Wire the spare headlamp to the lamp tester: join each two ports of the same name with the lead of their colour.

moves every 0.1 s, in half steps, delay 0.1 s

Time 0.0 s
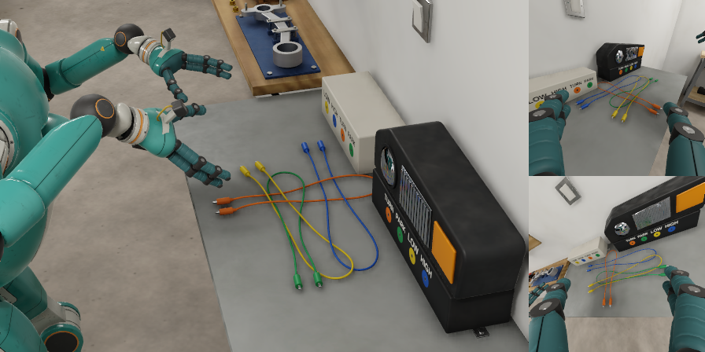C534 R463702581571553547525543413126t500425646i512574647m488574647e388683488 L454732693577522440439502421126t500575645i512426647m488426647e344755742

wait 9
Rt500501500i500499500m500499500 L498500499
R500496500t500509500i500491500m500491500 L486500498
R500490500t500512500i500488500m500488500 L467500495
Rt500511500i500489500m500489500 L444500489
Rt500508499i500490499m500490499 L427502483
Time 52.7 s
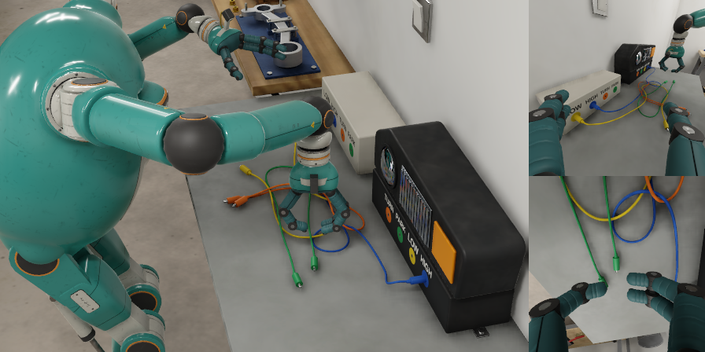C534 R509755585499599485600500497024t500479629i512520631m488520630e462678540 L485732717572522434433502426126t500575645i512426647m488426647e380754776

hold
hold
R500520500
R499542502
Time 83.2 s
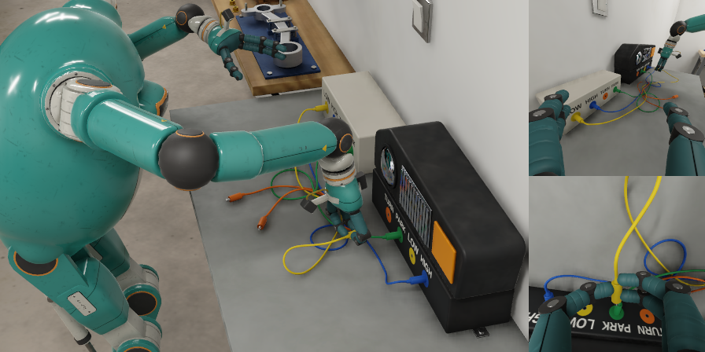C534 R529759583516598506460501592004t500488629i512509630m488511631e460683537 L485732717572522434433502426126t500575645i512426647m488426647e380754776

R560532452499522508500
R550532465498512504500
R531528483
R516512494
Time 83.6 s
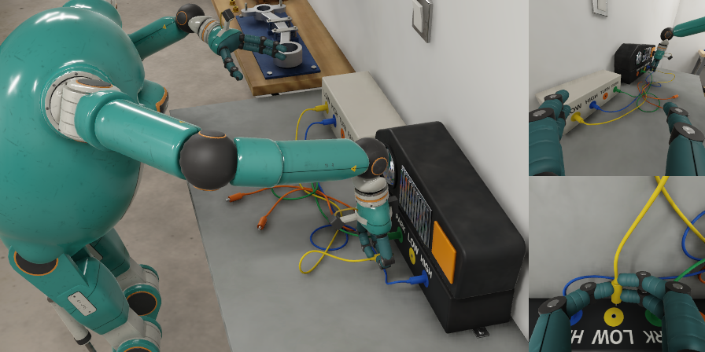C534 R540766575511599503473500596004t500488629i512509630m488511631e467687543 L485733717572522434433502426126t500575645i512426647m488426647e380754776

R505504498
R501500498500500500500
R500500500
hold
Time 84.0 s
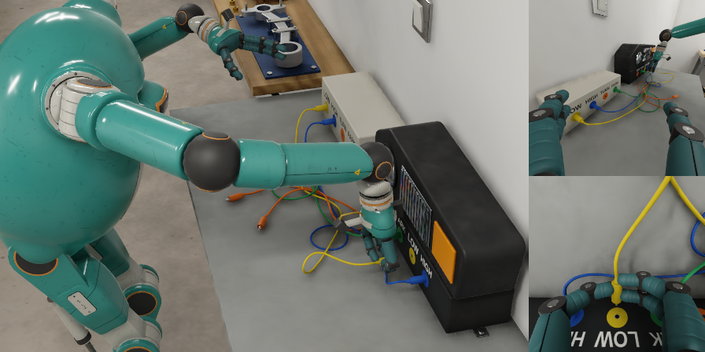C534 R541767574512599503473500596004t500488629i512509630m488511631e468688544 L485732717572522434433502426126t500575645i512426647m488426647e380754776

hold
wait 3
R512502503499498502500
R521502507
R525502509497498501500
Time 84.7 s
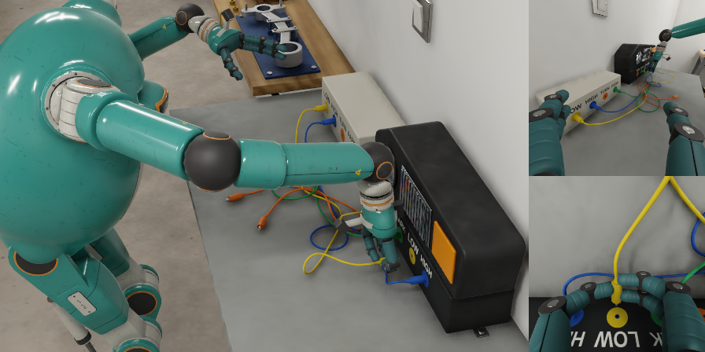C534 R542767574511599503472500596004t500488629i512509630m488511631e469689545 L485732717572522434433502426126t500575645i512426647m488426647e380754776

R524500506
R520500504
R516498503
R515498505
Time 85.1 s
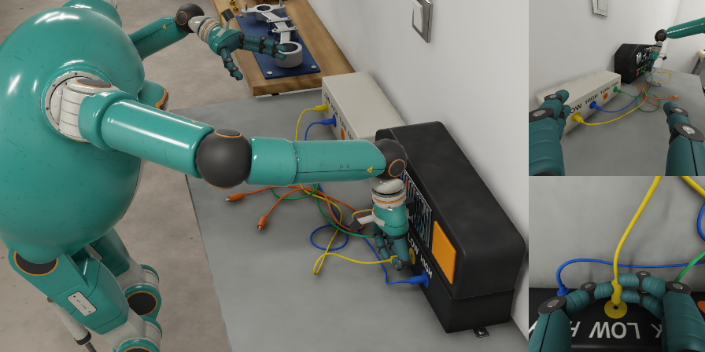C534 R547767576510599502471501596004t500488629i512509630m488511631e473691549 L485733717572522434433502426126t500575645i512426647m488426647e380754776

R516498503
R518498504
R519498506
R524498506
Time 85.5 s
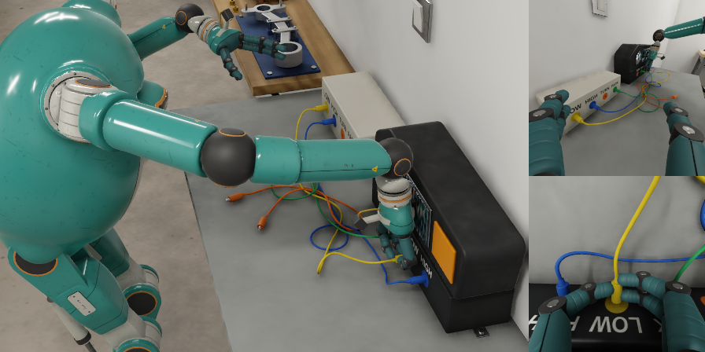C534 R549767576510599502471501596004t500488629i512509630m488511631e475692552 L484732717572522434433502426126t500575645i512426647m488426647e380754776

R522498505
R522498505
hold
R512498503
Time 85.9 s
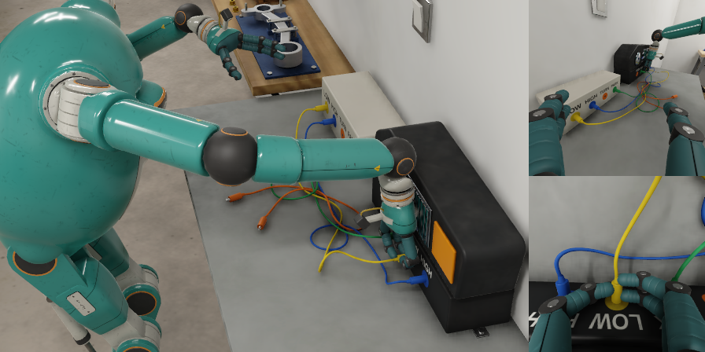C534 R550767576509600502471501596004t500489629i512509630m488511631e476693553 L484732717572522434433502426126t500575645i512426647m488426647e380754776

R504498502
R499498502
R499498502
hold
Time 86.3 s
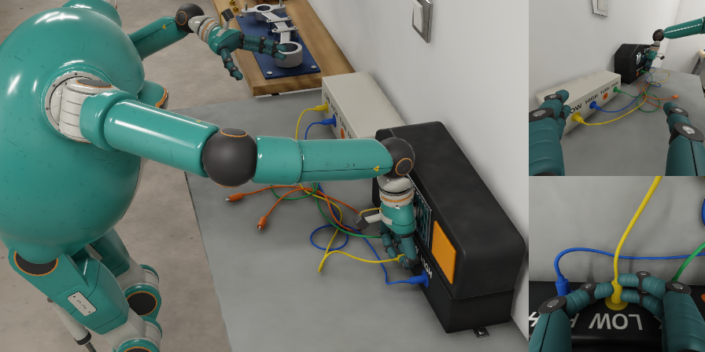C534 R550767576511599502471501596004t500488629i512509630m488511631e475692552 L485732717572522435433502426126t500575645i512426647m488426647e380754776

hold
R499500502
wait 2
Rt500522482i500482488m500479486
Rt500511491i500492494m500490493
Rt500497499i500505499m500503498
Rt500492501i500510500m500508499
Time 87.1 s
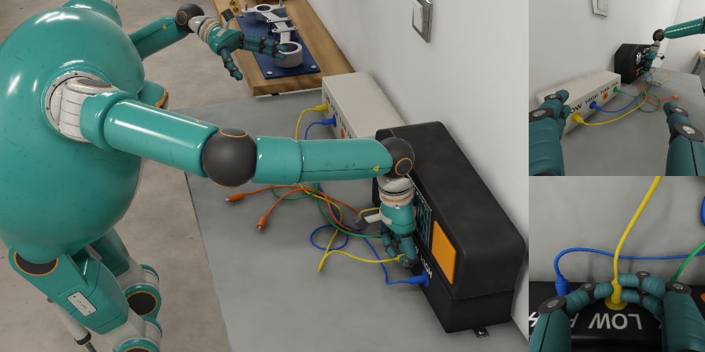C534 R550767577511599502472501596005t500488629i512509630m488510631e475692552 L485733717572522434433502426126t500575645i512426647m488426647e380754776

Rt500492501i500511501m500509500
Rt500493501i500508501
Rt500498500i500503501m500503501
hold
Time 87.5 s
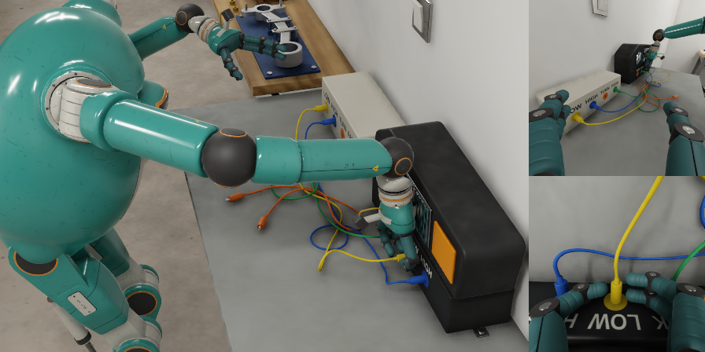C534 R550767577511599502471501596023t500479630i512519630m488519630e475692552 L485733717572522434433502426126t500575645i512426647m488426647e380754776

Ri500499500m500499500
Rt500501500m500499500
R495490498
R486476498
R472464505500504500500e479468478
R455456518501514498500
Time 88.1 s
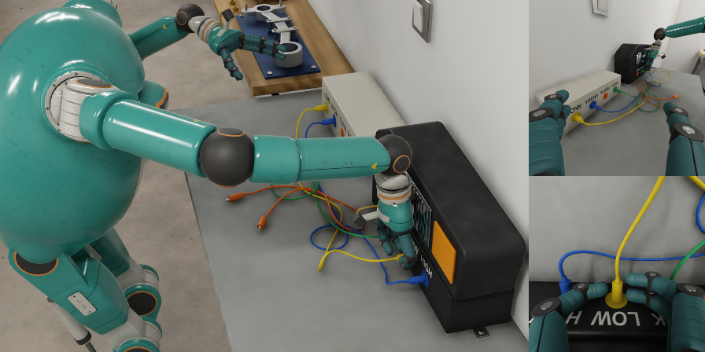C534 R549765576511599502472501596021t500480630i512519631m488518631e474690550 L485733717572522434433502426126t500575645i512426647m488426647e380754776

R450460524502524495500
R457474525501530492500
R463488525501534494500t500499500i500501500m500502500
R467492525502538495500
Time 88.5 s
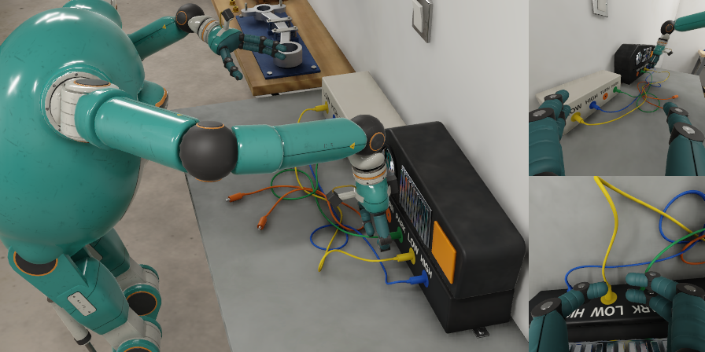C534 R539757580515599501487501599021t500480630i512519631m488518631e467683543 L485732717572522434433502426126t500575645i512426647m488426647e380754776

R468492523503538493500
R469494526503538493500t500499500
R469496526505538493500
R468498528504538495500
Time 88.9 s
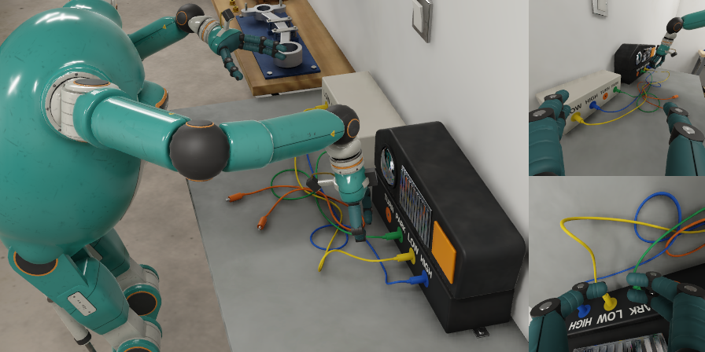C534 R532755586520598497516500599023t500479630i512520631m488520631e464681541 L485732717572522434433502426126t500575645i512426647m488426647e380754776

R467498525504538495500e499492502
R467498525504536495500e499490502
R467498525506536496500e501496503
R467502525505538498500e505500504
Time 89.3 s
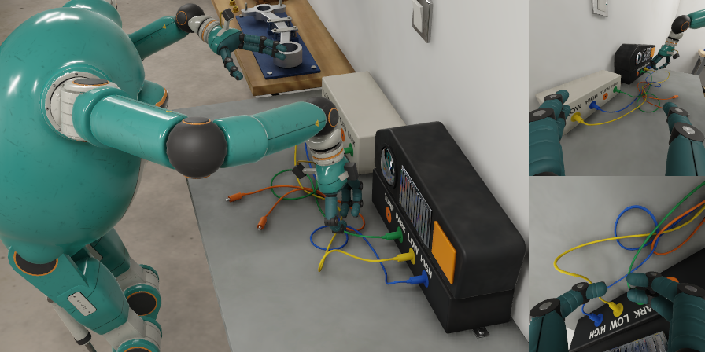C534 R524755591523597494543495590024t500479630i512520631m488520631e463679541 L485732717572522434433502426126t500575645i512426647m488426647e380754776

R467500525505538498500e506494507
R467502525505538498500e508498508
R467500525506538501500
R467502525505538502500
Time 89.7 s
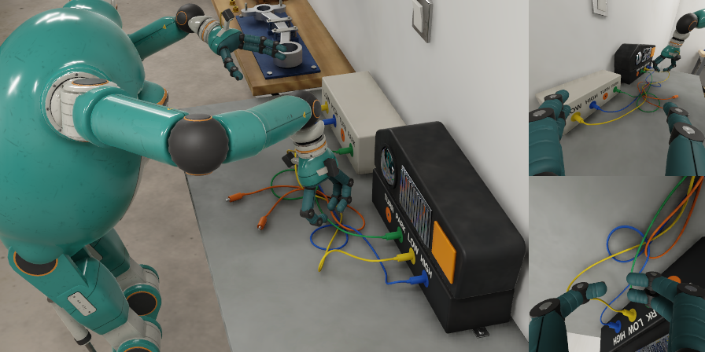C534 R517755597523597491567491574024t500479630i512520631m488520631e464679541 L485732717572522434433502426126t500575645i512426647m488426647e380754776

R467502525506538501500
R467502525505538502500
R467502525505538504500
R467502525503536503500
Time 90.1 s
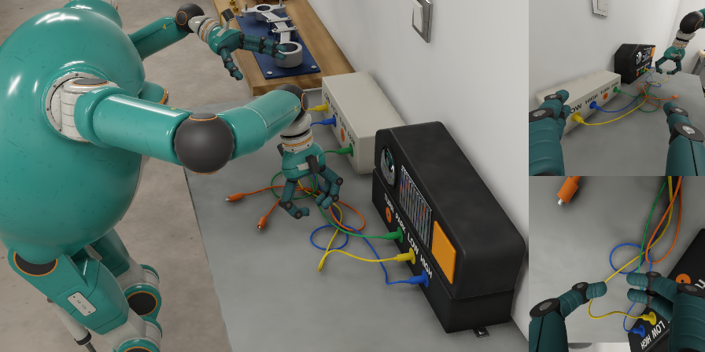C534 R509755602519598489585489551024t500479630i512520631m488520631e466679543 L485732717572522434433502426126t500575645i512426647m488426647e380755776

R468504523503536503500
R466504522505538504500
R466504522504538506500
R466504522501538507500e516498518
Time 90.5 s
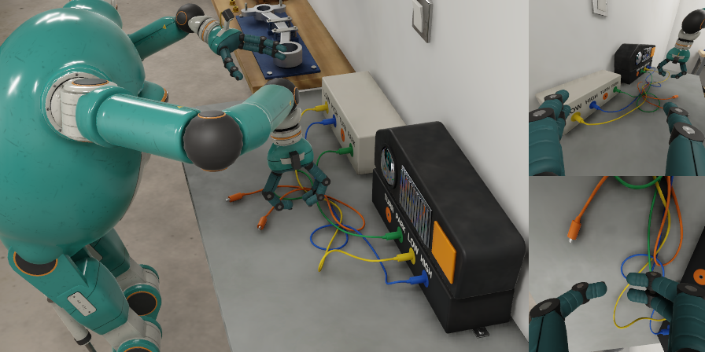C534 R502756607513598487596491525024t500479630i512520631m488520631e469680546 L485733717572522434433502426126t500575645i512426647m488426647e380755776

R468504523501538507500e515494520
R468504523501538507500e514500517
R465506524501536507500
R462508527499536506500
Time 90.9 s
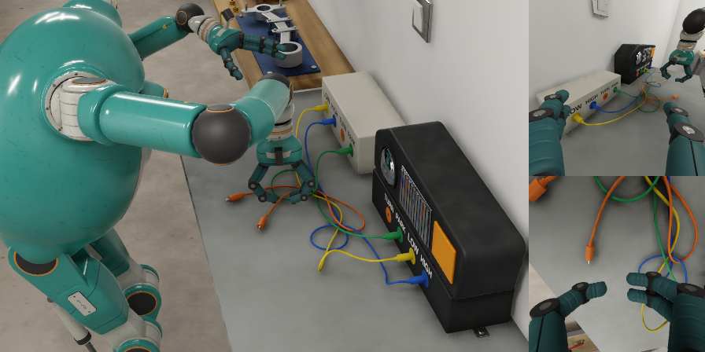C534 R494757612504599486600496496024t500479630i512520631m488520631e473680550 L485732717572522434433502426126t500575645i512426647m488426647e380754776

R462504527499530506500
R464504523500520504500
R473504517499510502500
R488502508
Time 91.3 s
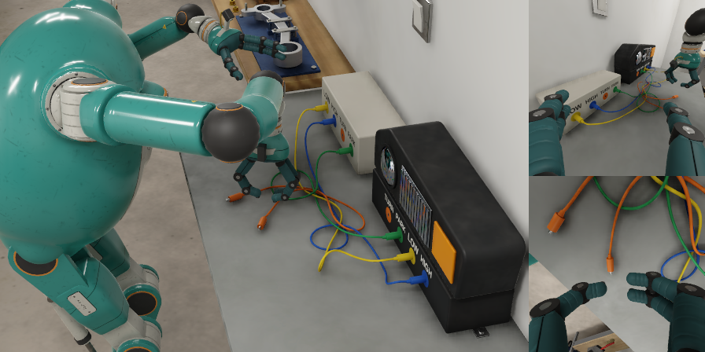C534 R486758618496599486597500474024t500479630i512520631m488520631e476682554 L485733717572522434433502426126t500575645i512426647m488426647e380754776

hold
hold
hold
hold
R500526500
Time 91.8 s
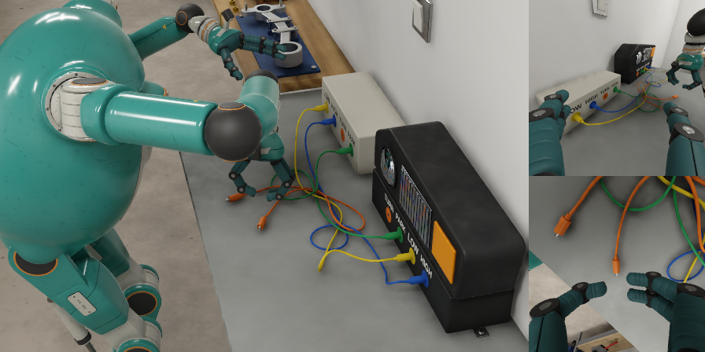C534 R484758619496599485596500473024t500479630i512520631m488520631e477682555 L485732717572522434433502426126t500575645i512426647m488426647e380754776

R500552500
R499562502502500501500
R500558500
R500546500
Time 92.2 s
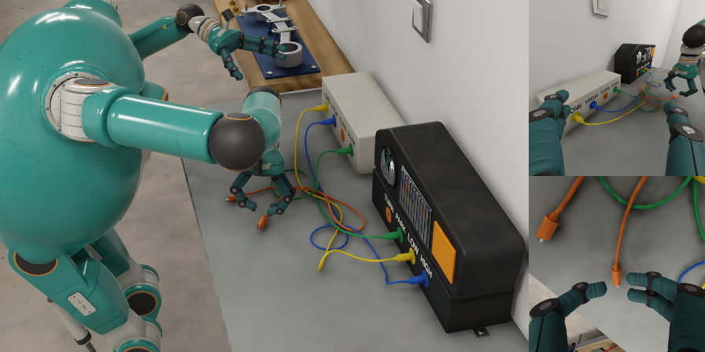C534 R484769619495599486596501473024t500479630i512520631m488520631e478687556 L485733717572522434433502426126t500575645i512426647m488426647e380754776

R500530500t500505500i500496500m500496500
R500520500i500495500m500495500e503504503
R500514500t500505500i500495500m500495500
Rt500503500i500495500m500495500
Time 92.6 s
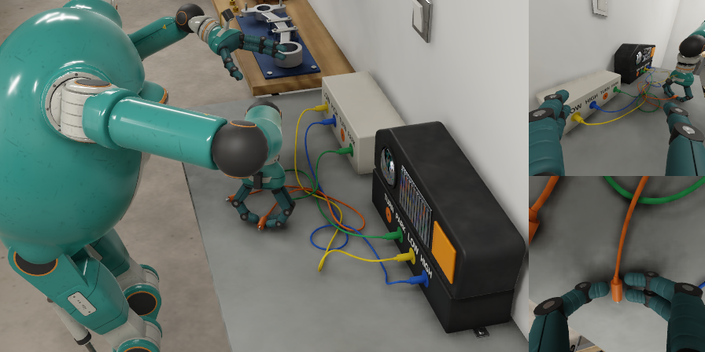C534 R484775619496599486596500473016t500483630i512516630m488517631e479691557 L485733717572522434433502426126t500575645i512426647m488426647e380754776

Rt500503500i500495501m500495500
Rt500503500i500496501m500495500
Rt500501500i500496501m500495500
Rt500500499i500500501m500499499
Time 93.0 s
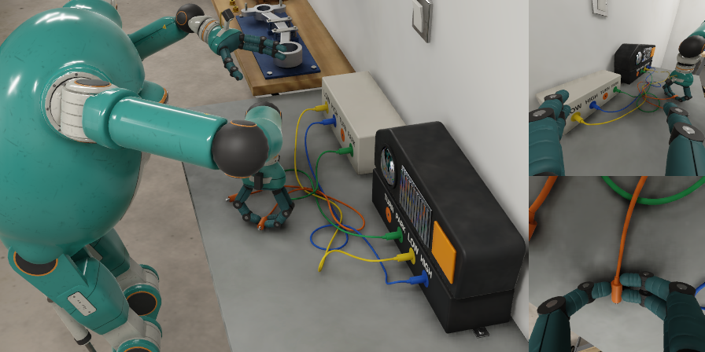C534 R485775619496599486596500473009t500485630i512511630m488512631e479691557 L485733717572522434433502426126t500575645i512426647m488426647e380754776

Rt500509493i500494496m500493495
Rt500518486i500487491m500486490
Rt500524481i500480487m500480486
Rt500522483i500481488
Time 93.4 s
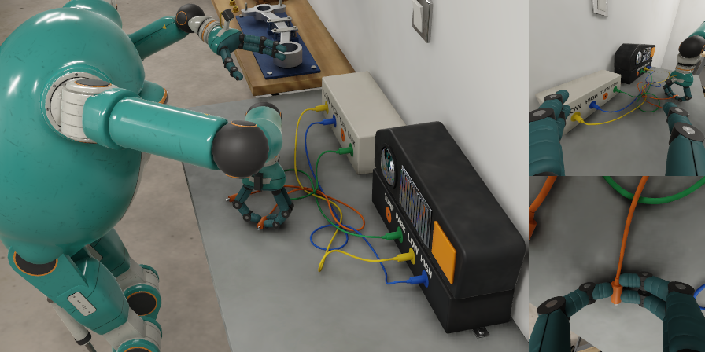C534 R484776619496599486596500473006t500488628i512510629m488511629e479691557 L485733717572522434433502426126t500575645i512426647m488426647e380754776

R500492500m500480488
R500484500t500522483i500481488
R505472498m500479488
R512464497500498500500i500480488m500479487
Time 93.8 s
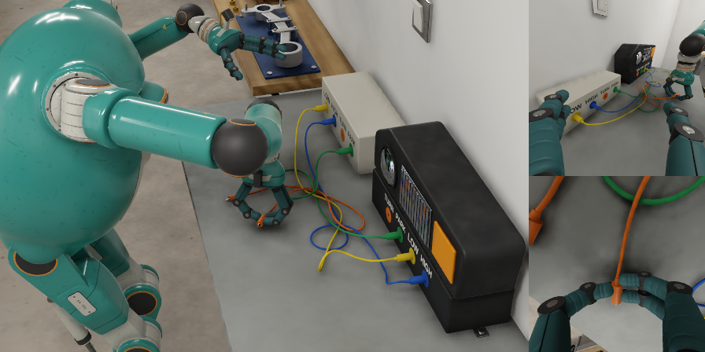C534 R484773619496599486596501473005t500488628i512510629m488511630e479690557 L485732717572522434433502426126t500575645i512426647m488426647e380754776

R519460495500488500500
R525460493500474500500
R525466493500466500500t500523482i500480487m500478487
R522476494500464500500
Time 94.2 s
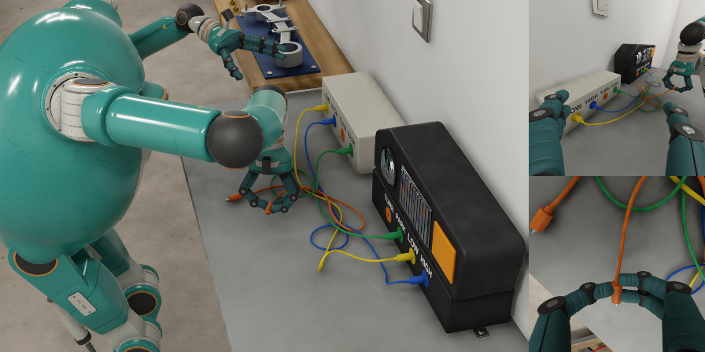C534 R489765617498599486599500486005t500488628i512509630m488511630e477686555 L485732717572522434433502426126t500575645i512426647m488426647e380754776

R520484494500464500500
R523486493501462498500
R524488491501462498500
R524490491498464499500
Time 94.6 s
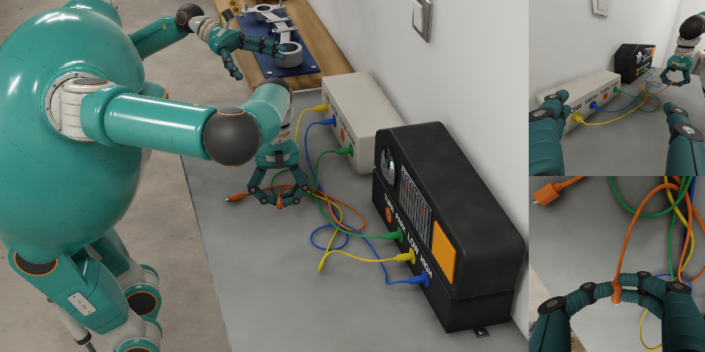C534 R494761616502599487599500515004t500488629i512509630m488510631e476684554 L485733717572522434433502426126t500575645i512426647m488426647e380754776

R525492493498464499500e496486498
R525492493500464500500e495488496
R526494492500462500500
R526498490500462500500
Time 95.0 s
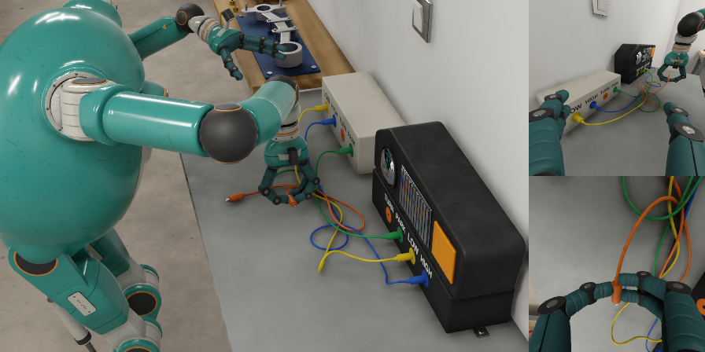C534 R499759614506599487591500542004t500488629i512509630m488510631e475681553 L485733717572522434433501426126t500575645i512426647m488426647e380754776

R528496490501464498500
R526500492500464500500
R526500492500462500500
R526500492500462500500
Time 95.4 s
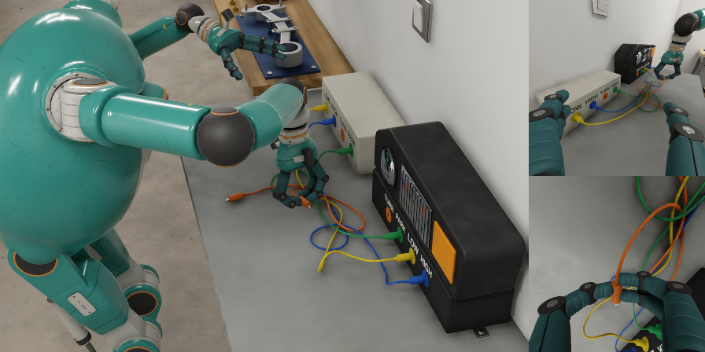C534 R506759613510599490575499566004t500488629i512509630m488510631e474682551 L485732717572522434433502426126t500575645i512426647m488426647e380755776

R526500492500464500500
R526500492500464500500
R526502492498462499500
R527502492498462499500
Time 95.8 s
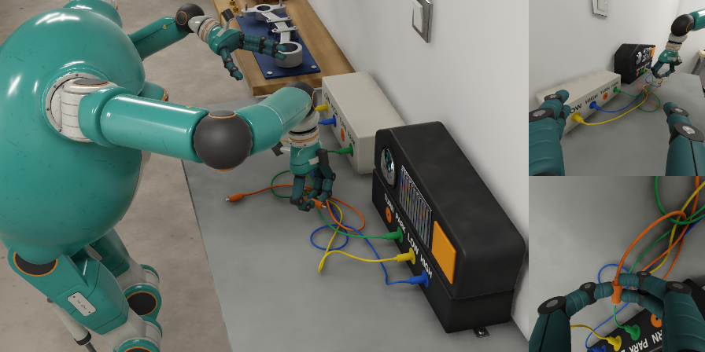C534 R511759611512599493554499584004t500488629i512509630m488510631e473682550 L485732717572522434433502426126t500575645i512426647m488426647e380755776

R527504492499462502500e501498503
R527504492499464502500
R527504494500464500500
R525506493500462500500
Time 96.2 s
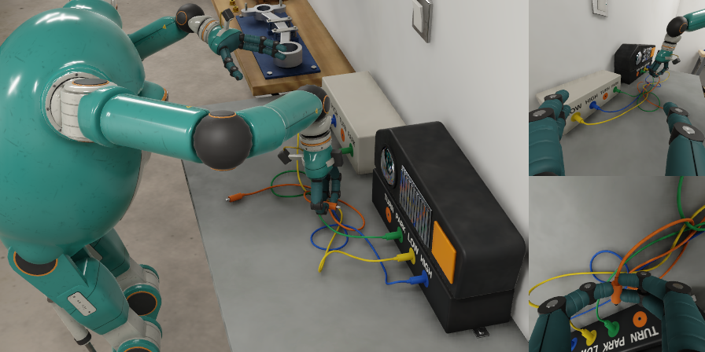C534 R518760609513599496528500596004t500488629i512509630m488510631e473682550 L485732717572522434433502426126t500575645i512426647m488426647e380754776

R525506493500462500500
R527508494500464500500
R527510494499462502500
R527510494499462502500
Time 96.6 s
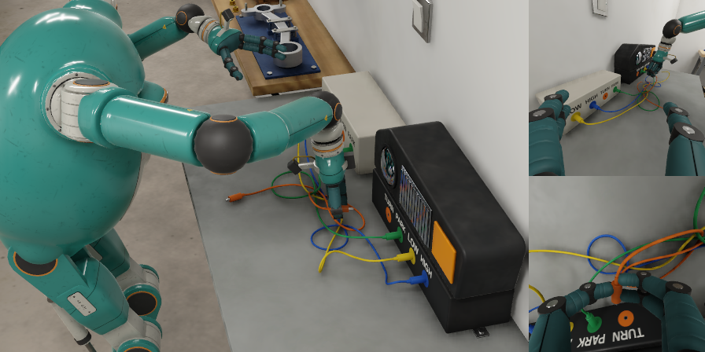C534 R523761608513599500500500600004t500488629i512509630m488510631e473684550 L485733717572522434433502426126t500575645i512426647m488426647e380754776

R532514497500464500500
R537520496500468500500
R537522496500478500500
R531522498
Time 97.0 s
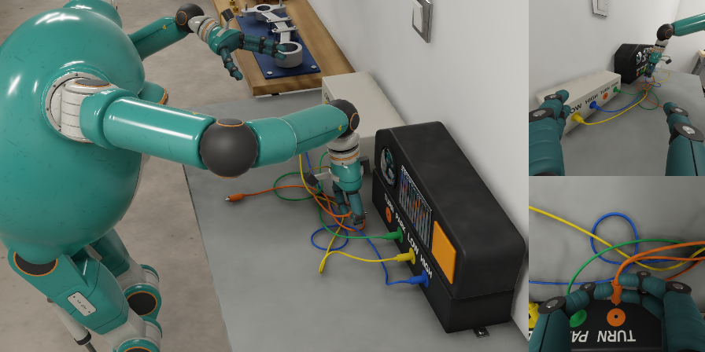C534 R531765607512599503475500597004t500488629i512509630m488510631e475687551 L485733717572522434433502426126t500575645i512426647m488426647e380754776

R519512502e510502513
R506504501
hold
hold
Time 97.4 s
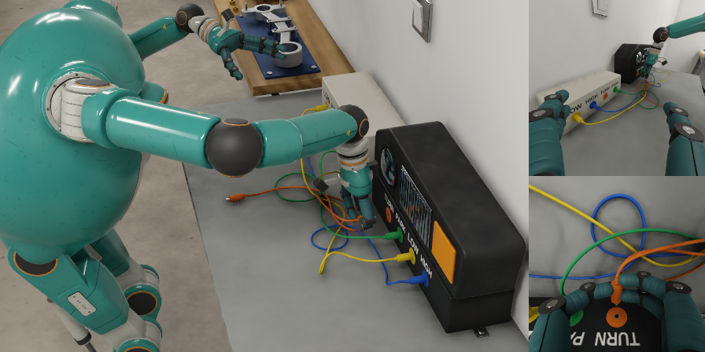C534 R534767607512599503473500596004t500488629i512509630m488510631e477689554 L485732717572522434433502426126t500575645i512426647m488426647e380754776

hold
R513500501499496502500
R522500505500494504500
R524500506500494504500
R524500506499498502500
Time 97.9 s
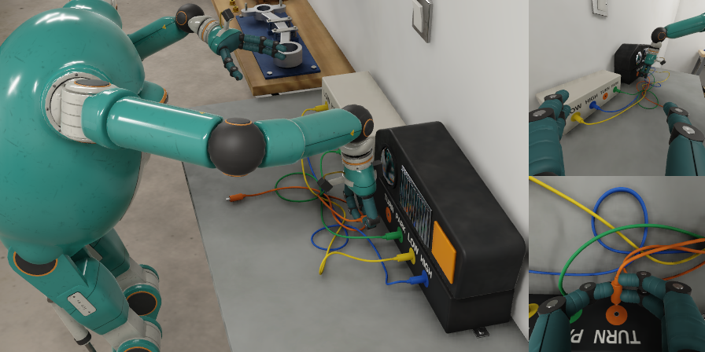C534 R536767608511599504471500596004t500488629i512509630m488510631e478689556 L485732717572522434433502426126t500575645i512426647m488426647e380754776

R520500504
R516500503
R514500502
R514500502
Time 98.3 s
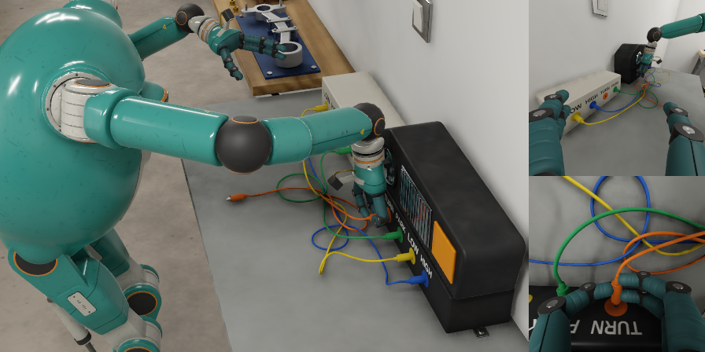C534 R541767609510599503470500595004t500488629i512509630m488510631e480691560 L485732717572522434433502426126t500575645i512426647m488426647e380754776

R518498504
R520500504t500524481i500479486m500478486
R524498504
R526498505
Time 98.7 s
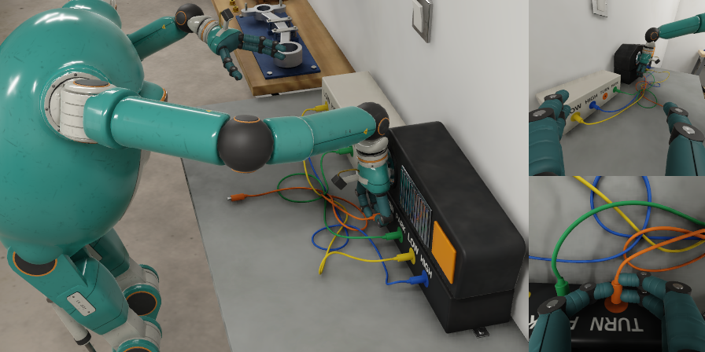C534 R542767609509600503470500595004t500488629i512509631m488510630e481692561 L484732717572522434433502426126t500575645i512426647m488426647e380755776

hold
hold
R513498501
R504498500
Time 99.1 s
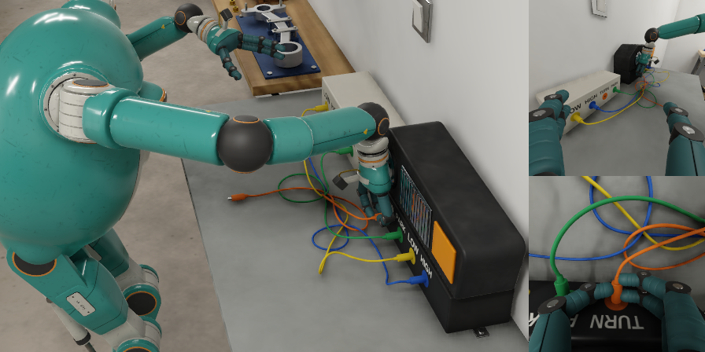C534 R543767609511599503470500595004t500488629i512509631m488510631e481692561 L484732717572522434433502426126t500575645i512426647m488426647e380754776

R500498500
R498500499
hold
hold
hold
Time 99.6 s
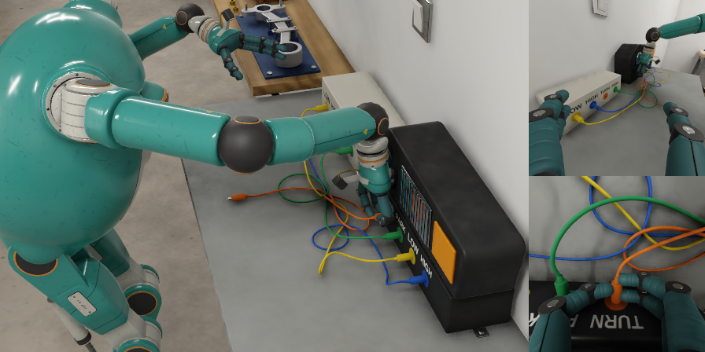C534 R543767609511599504470500595004t500488629i512509631m488510631e481691560 L485732717572522434433502426126t500575645i512426647m488426647e380754776

hold
R498500499
hold
R496500498
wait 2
Rt500522483i500482487m500480487
Rt500511492i500492494m500490494
Rt500498499i500505499m500503499
Rt500492501i500509500m500508500
Rt500492501i500510500m500509500
